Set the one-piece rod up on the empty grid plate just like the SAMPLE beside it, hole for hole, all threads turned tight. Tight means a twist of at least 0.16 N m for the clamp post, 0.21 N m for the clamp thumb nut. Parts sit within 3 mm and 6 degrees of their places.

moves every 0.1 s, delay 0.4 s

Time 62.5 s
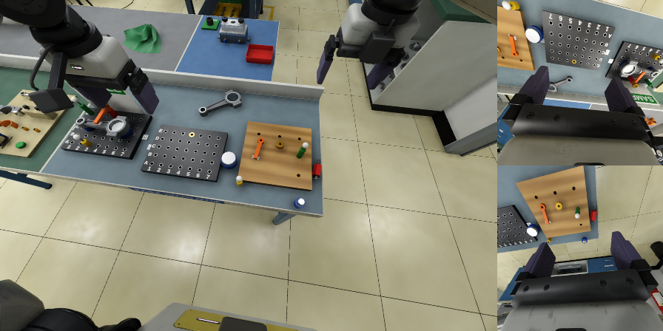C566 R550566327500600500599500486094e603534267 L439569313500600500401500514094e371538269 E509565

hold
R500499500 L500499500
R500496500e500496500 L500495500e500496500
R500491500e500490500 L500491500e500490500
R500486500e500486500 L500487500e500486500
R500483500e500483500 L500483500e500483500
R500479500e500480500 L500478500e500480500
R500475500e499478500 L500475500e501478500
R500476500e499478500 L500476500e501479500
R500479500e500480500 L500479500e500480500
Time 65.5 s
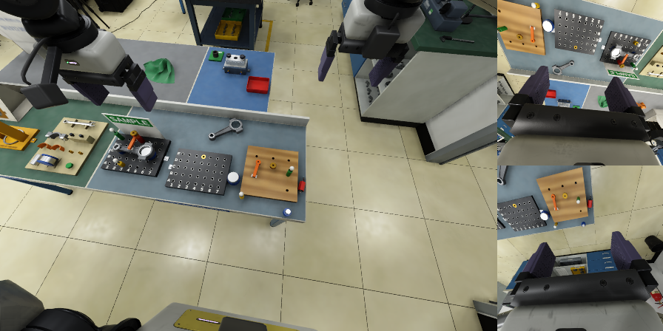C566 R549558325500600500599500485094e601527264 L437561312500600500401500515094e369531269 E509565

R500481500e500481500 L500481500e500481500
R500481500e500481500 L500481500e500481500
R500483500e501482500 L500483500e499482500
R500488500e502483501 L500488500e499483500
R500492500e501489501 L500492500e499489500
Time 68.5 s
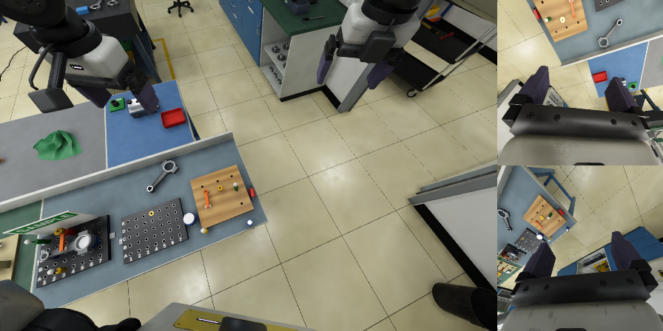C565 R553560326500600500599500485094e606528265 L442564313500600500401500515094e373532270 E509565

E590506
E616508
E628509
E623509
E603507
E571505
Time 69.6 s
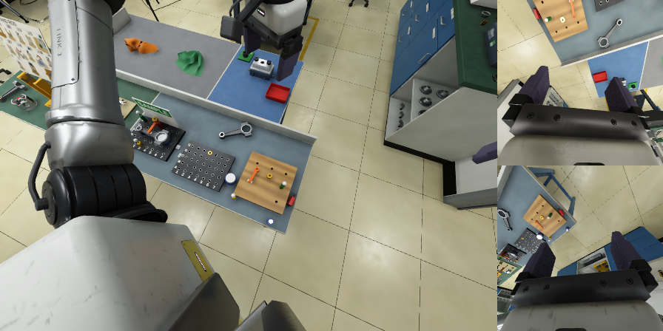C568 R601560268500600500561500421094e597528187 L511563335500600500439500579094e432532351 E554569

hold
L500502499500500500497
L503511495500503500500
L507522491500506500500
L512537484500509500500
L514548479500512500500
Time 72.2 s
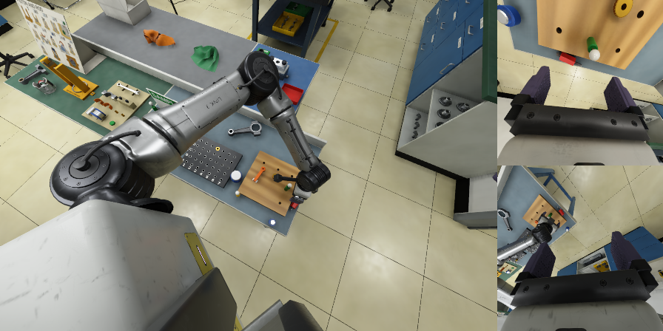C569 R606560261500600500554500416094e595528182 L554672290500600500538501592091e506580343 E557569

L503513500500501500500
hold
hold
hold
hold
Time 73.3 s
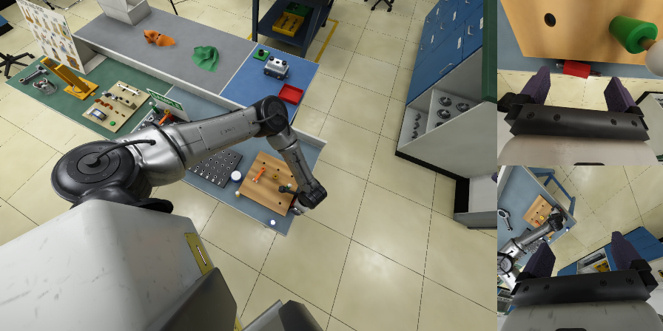C569 R606560261500600500554500416094e595528182 L561696281500600500558500582091e515598327 E557569

L501505500
hold
hold
L500500500500500500460
L500500500500500500460
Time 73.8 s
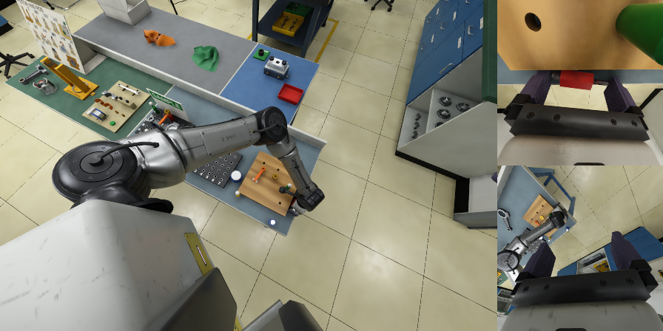C569 R606560261500600500554500416094e595528182 L561703281500600500563500578091e515604323 E557569

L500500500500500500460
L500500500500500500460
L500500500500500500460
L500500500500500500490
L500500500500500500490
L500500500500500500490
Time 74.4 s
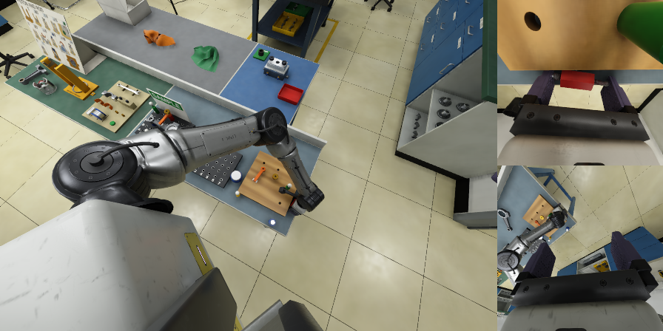C569 R606560261500600500554500416094e595528182 L561703280500600500563500578079e515604323 E557569

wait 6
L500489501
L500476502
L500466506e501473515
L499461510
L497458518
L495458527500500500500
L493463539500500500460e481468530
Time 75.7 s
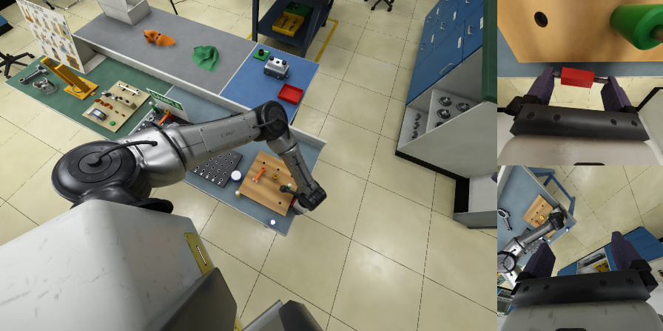C569 R606560261500600500554500416094e595528182 L561696281500600500563500578079e515601325 E557569

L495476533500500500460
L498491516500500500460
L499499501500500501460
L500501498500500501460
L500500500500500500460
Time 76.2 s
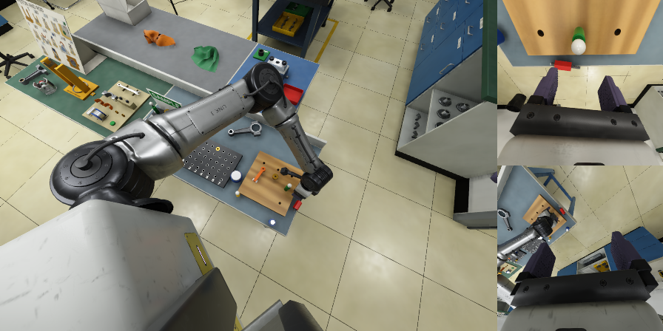C569 R606560262500600500554500416094e595528182 L559675295500600500562500578068e509584339 E557569

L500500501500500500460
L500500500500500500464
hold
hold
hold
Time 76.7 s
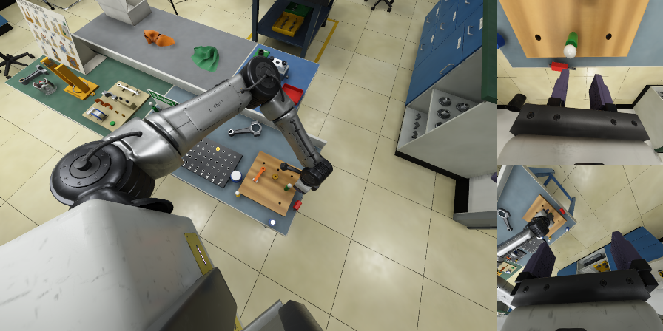C569 R606560261500600500554500416094e595528182 L558674297500600500563500578032e507582341 E557569

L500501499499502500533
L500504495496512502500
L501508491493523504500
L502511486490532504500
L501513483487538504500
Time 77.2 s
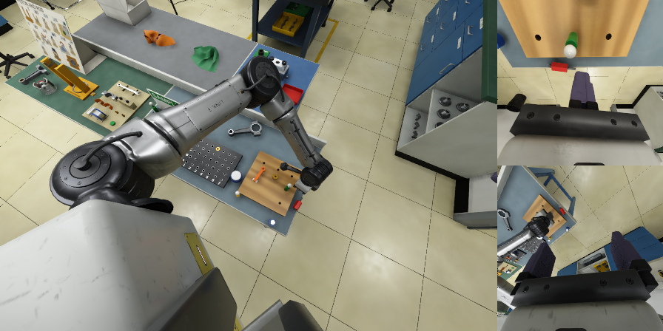C569 R606560261500600500554500416094e595528182 L558674297500600500563500578000e507582341 E557569

L501514483485541502500
L502514483484541501500e504521488
L502514483482540499500e503522487
L502513482481539497500e502525486
L501513483480538495500e501526485
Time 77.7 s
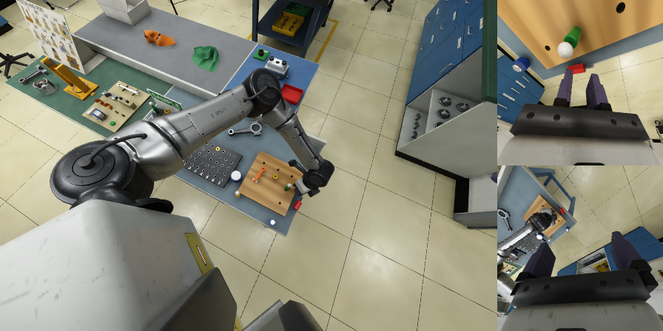C569 R606560261500600500554500416094e595528182 L559680290489598485593516534030e509588338 E557569

L501514484480536494500
L501515488485526495500
L500515493491515497500
L500509498
hold
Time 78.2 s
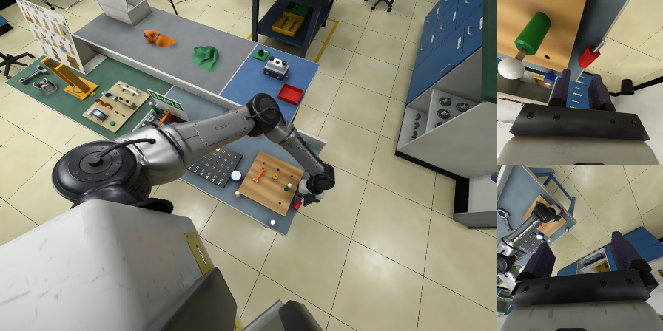C569 R606560261500600500554500416094e595528182 L560687281474590465590509458033e510601331 E557569

hold
hold
L500495500504494501500
L500490500508486503500
L500492501514475505500e504484508
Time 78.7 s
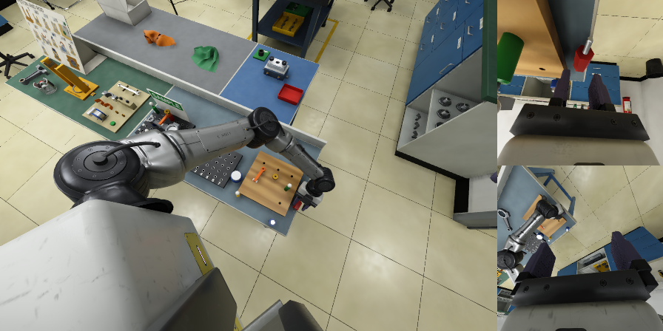C569 R606560261500600500554500416094e595528182 L560692279470586460581500441033e510609325 E557569

L500498501518466507500e506483505
L500501499519461506500
L500501499518460505500
L500501500517459503500e508485500
L500501500516458502500
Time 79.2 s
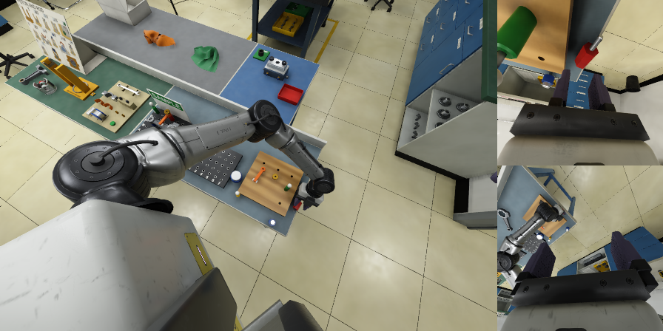C569 R606560261500600500554500416094e595528182 L560689279476591466593513466033e511604328 E557569

L500500500515457500500
L500500500514457499500
L500500500513457498500e507491495
L500500500511457496500
L501500500510457493500
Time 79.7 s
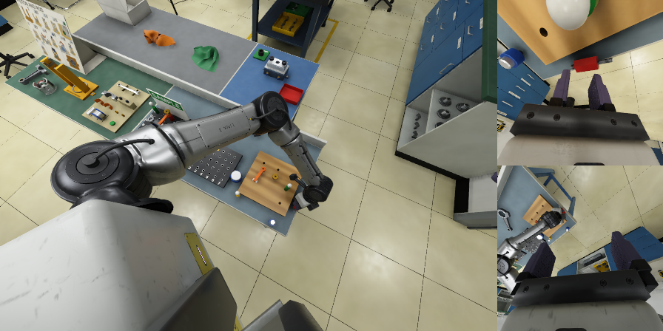C569 R606560261500600500554500416094e595528182 L560690279489598484588517545033e514596329 E557569

L499501500509456492500
L499500500508456491500e500506497
L500500500507457489500
L501500500506458487500
L500500500504457486500e494516499
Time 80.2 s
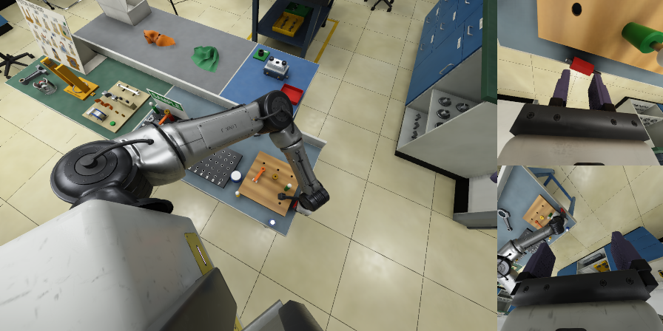C569 R606560262500600500554500416094e595528182 L560690279503600502528497596033e517594327 E557569

L500500500503458484500
L500501500502461484500e493518497
L499506500501471487500
L500509500500483492500
L500507500500492496500
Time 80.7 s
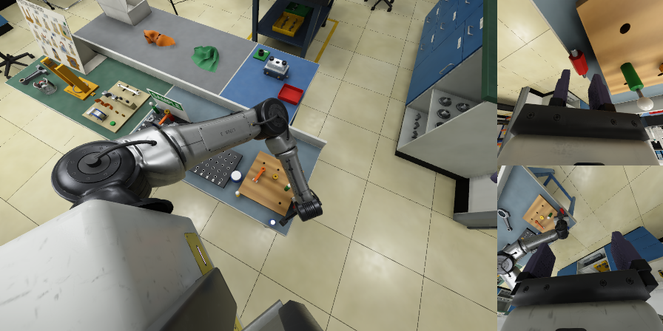C569 R606560261500600500554500416094e595528182 L560690279516596521449490585033e515599326 E557569

hold
hold
hold
L500500500500515507500
L500500500499529514500e508483503
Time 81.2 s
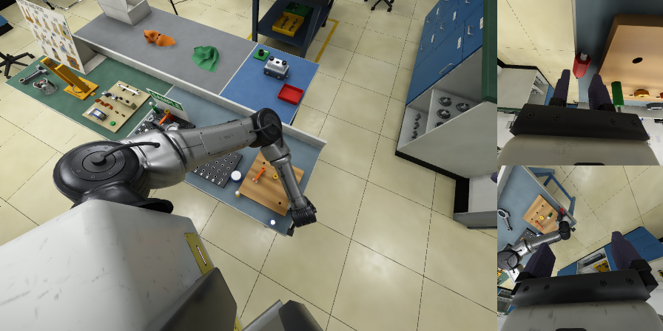C569 R606560261500600500554500416094e595528182 L560693279522593530420500560033e512608324 E557569

L501499501498538516500
L501499501497542516500e510478502
L499499500496544516500
L500498500494546515500
L500499500493546513500
L500499501492546510500e503489501
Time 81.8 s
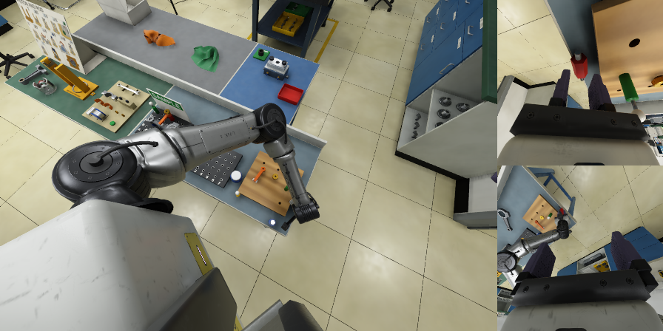C569 R606560261500600500554500416094e595528182 L560692279517596522447490584033e515602325 E557569

L500498500490545508500
L500498500489545507500
L499499500488545505500
L500498500486545503500
L500498501485545501500
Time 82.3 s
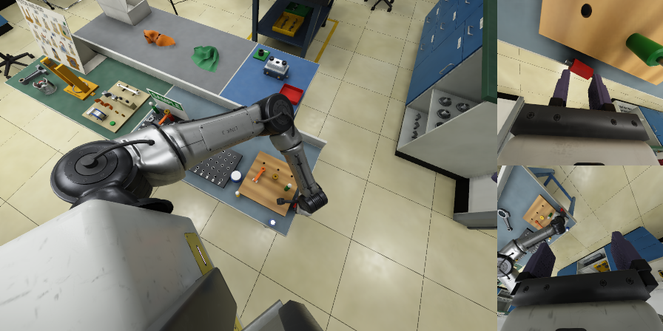C569 R606560261500600500554500416094e595528182 L560692279502600502530497595033e518594326 E557569

L500498500484546499500e494510502
L500498500482545498500
L501497500481544496500
L500498501479543494500
L499498500479541493500e495514497
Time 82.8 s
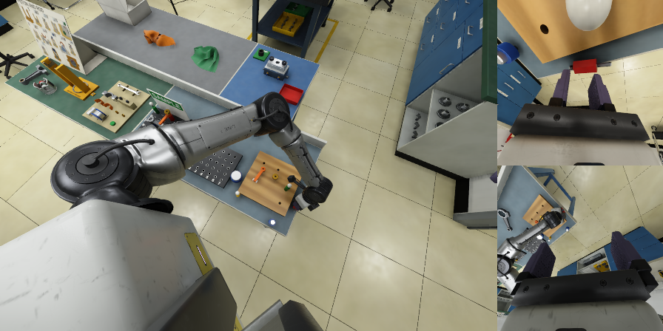C569 R606560261500600500554500416094e595528182 L560691279487598482590519539033e515597328 E557569

L499503500483531493500
L501509500489520495500
L500508500495510498500
L500503499
hold
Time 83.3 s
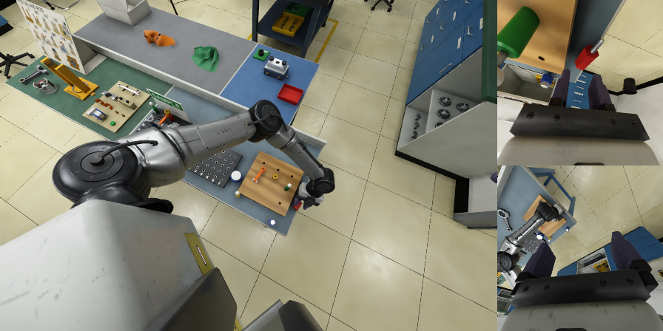C569 R606560261500600500554500416094e595528182 L560690279473589464589510456033e511604327 E557569

hold
L500500500508487503500
L500500500516473505500e503487506
L500500500519464506500
L500499500520460506500e507482504
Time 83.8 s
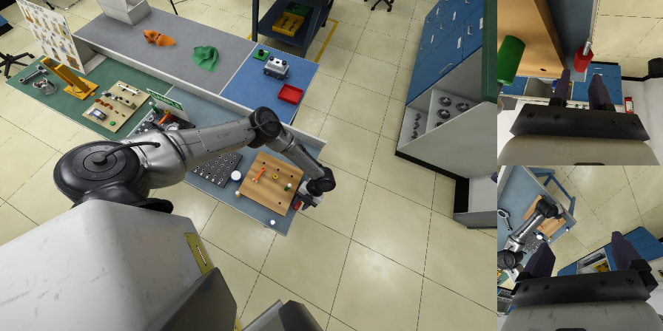C569 R606560262500600500554500416094e595528182 L560692279469587460580500439033e511608325 E557569

L500499500520457505500
L500499500519456503500
L500499500517455502500e508484499
L500499500515455500500e505490499
L500499499514454498500e494506504
